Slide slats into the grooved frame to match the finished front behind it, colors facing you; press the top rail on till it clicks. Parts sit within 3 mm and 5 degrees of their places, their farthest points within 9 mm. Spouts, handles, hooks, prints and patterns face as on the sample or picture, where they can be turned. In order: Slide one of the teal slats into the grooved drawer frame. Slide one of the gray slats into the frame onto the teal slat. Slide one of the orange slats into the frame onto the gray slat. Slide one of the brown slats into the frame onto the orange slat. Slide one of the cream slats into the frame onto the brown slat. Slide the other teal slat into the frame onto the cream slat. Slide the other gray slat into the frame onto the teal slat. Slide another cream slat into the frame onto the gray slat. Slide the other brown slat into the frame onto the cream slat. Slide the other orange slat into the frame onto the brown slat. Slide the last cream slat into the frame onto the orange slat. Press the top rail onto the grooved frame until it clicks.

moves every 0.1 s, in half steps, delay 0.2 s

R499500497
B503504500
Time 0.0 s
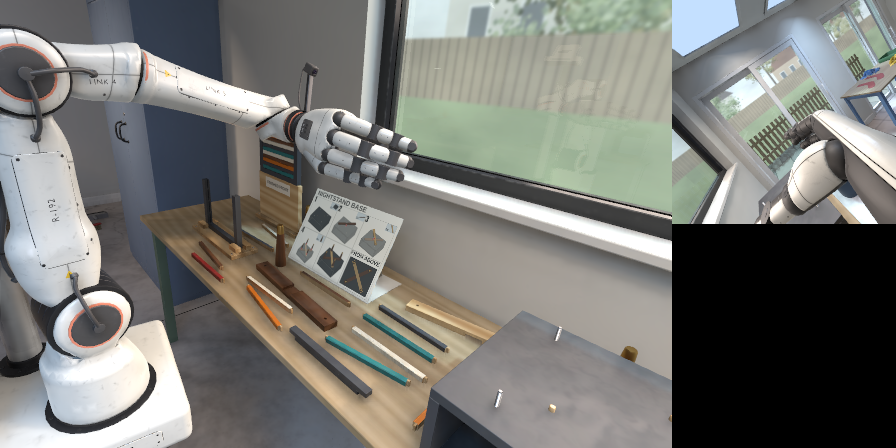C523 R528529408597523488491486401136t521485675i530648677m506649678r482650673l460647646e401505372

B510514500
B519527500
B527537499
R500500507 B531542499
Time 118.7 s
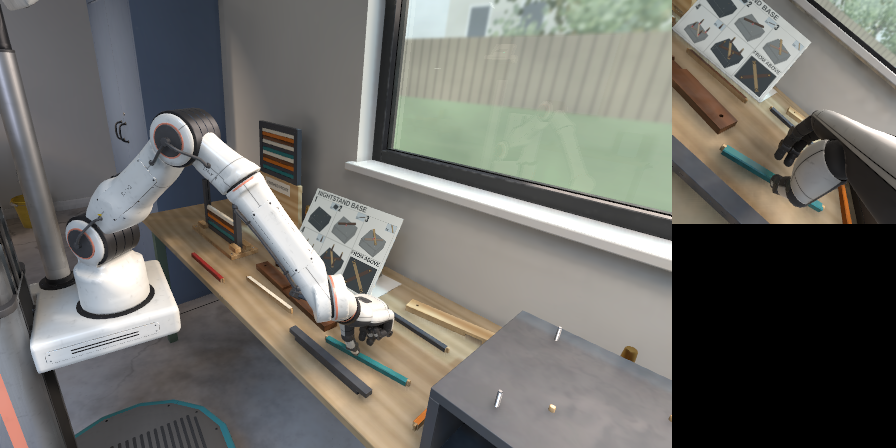C523 R524662442508599512561485578025t521543676i534590677m508590678r486557594l470555584e431532427

R499520502
hold
R497502501i500501501
Rt500499501
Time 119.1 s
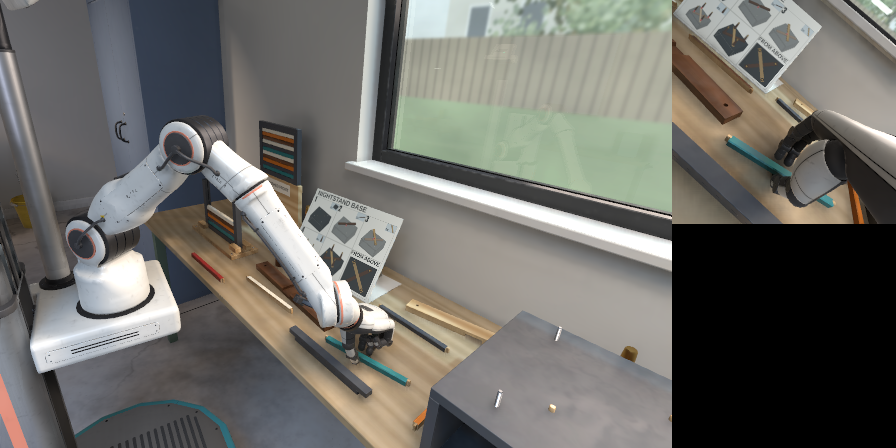C523 R524669442506599509562489578025t521543676i534590677m508590678r486557594l470555584e434536427

hold
Rt500500501i500497500m501498500
R497504501t500506500i500491500m501492500
Rt500510500i500494500m500490500
Rt500505500i500493500m500495500
Rt500505500i500496500m500497500
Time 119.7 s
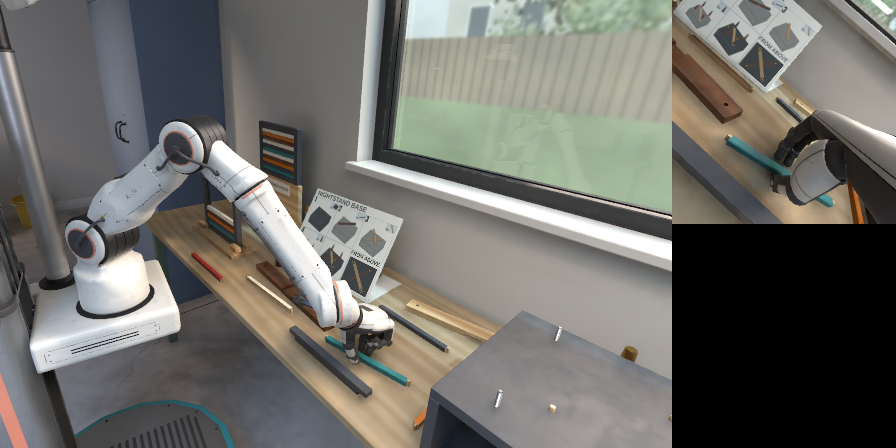C523 R524669442506599508562490578021t521545677i534587679m509587678r486557594l470555584e434535427

R498506503t501511497i499494498m499495498r500500498l500500499
Rt502522492i498490496m499489495r500500496l501500496
Rt502524490i498490495m499489494r500500496
R498502503t502520492i498491496m499490495r500500496l501501496
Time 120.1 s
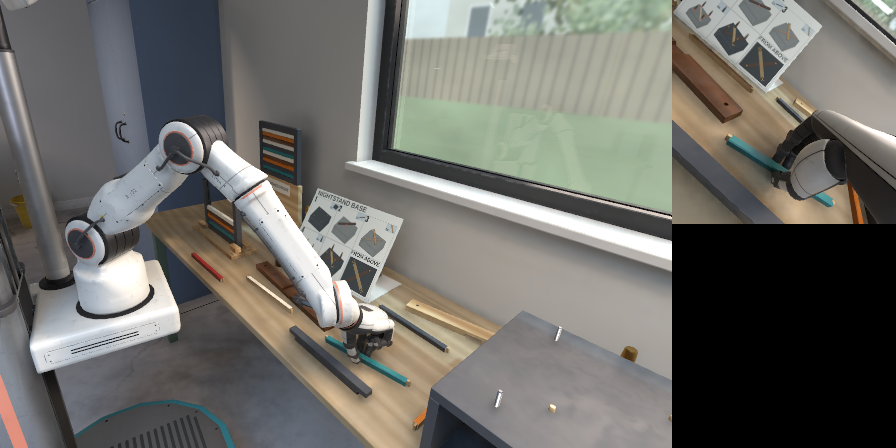C523 R524669442506599508562490578010t522550677i534581678m509581678r486557593l470555584e434535427

R498494503t502521493i498490497m499489496r500500496l501501496
R498484503t503526491i498488496m499487495r500501496
R498466503t503529490i497486495m500486494r500501496l500501497
R494452508t503527490i497487495r499501496l500501497
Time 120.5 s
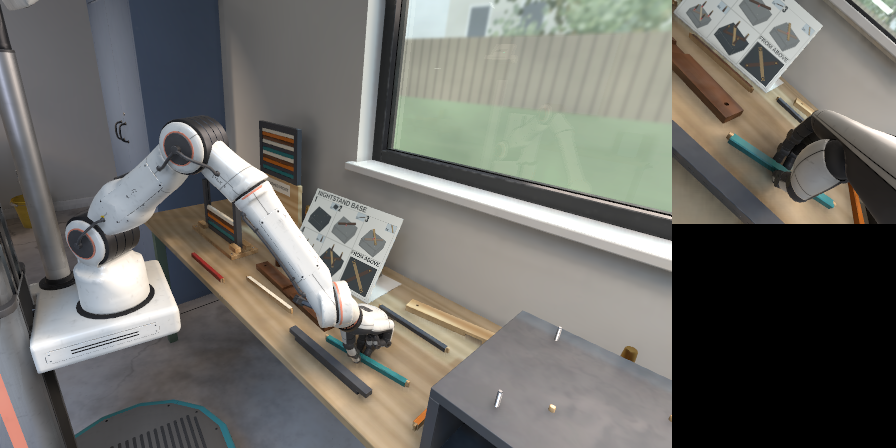C523 R524669442506599508561490578008t521551676i533580678m508580677r486557587l470556579e434535427

R485440526t502525491i498488496m499488494r499501496l500501497
R474434545t502522492i498489496m499489495l500501497
R467428560t501520493i498490496m499490495r500502498l500501498
R462426571t501519494i498491497r500502498l500501498
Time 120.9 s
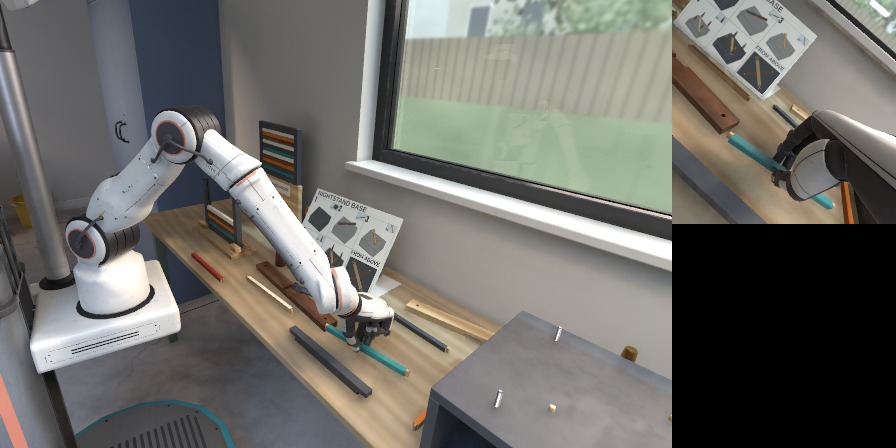C523 R522660445506599509561489578008t522551676i533580678m509580678r486558582l470558575e429530430

R460428574501500498500t501518494m499491496l500501499
R458432576i499492497r499502499
R458432576503500499500
R459432579t501517494
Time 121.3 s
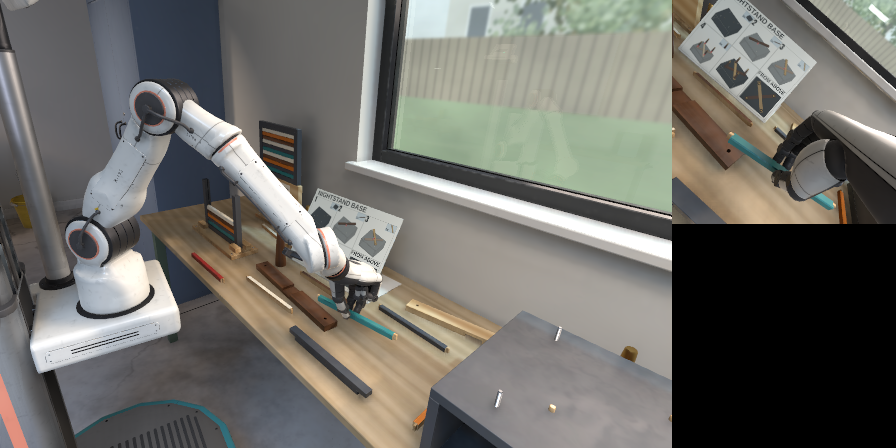C523 R515645459508599509562489578008t522551676i533580678m509580678r486560580l469559572e416519438

R457434577503498499500t501517495m500492496
R457436577504498498500
R456438576t501518494m499491496
R455438578506500499500
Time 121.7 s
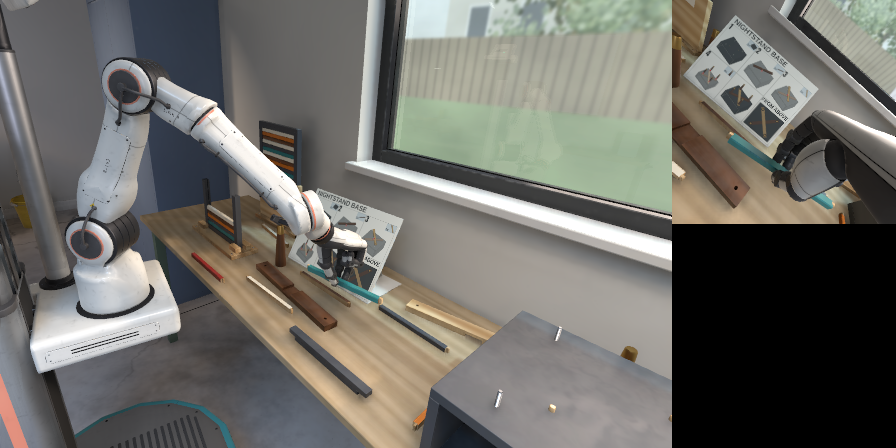C523 R506630476509599509561487578008t522551676i534580678m509580678r485561580l469559572e401511444

R455438578
R455438578504500498500
R455440578504498498500
R452440581504498498500
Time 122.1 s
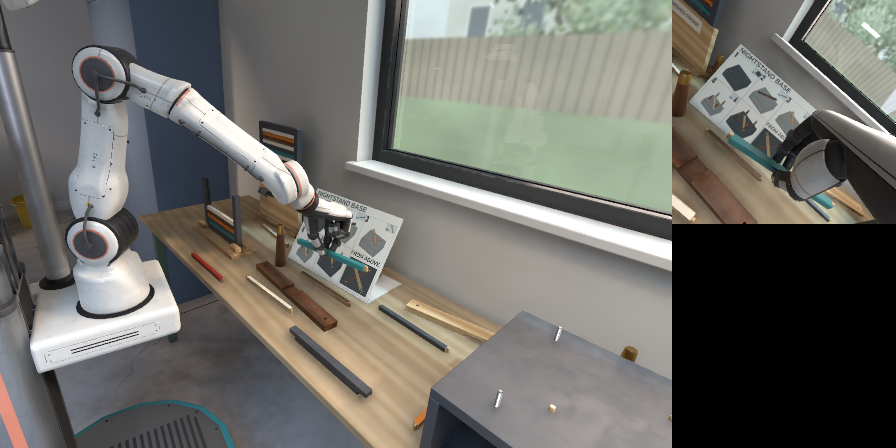C523 R497617493510599512561485577008t522551676i534580678m509580678r485561580l469559572e386506447

R452442578504500498500
R452442578507500497500
R450444577507498497500
R449446579505498496500
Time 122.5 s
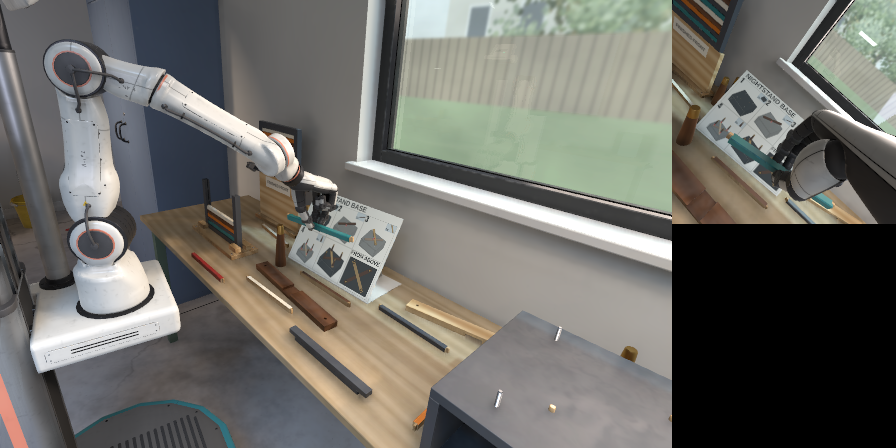C523 R486605511512598513561482577008t522551676i534580678m509580678r485561580l469559572e372505446

R446446580505500496500
R443448580507500497500
R442450579508500496500
R442454579508502496500
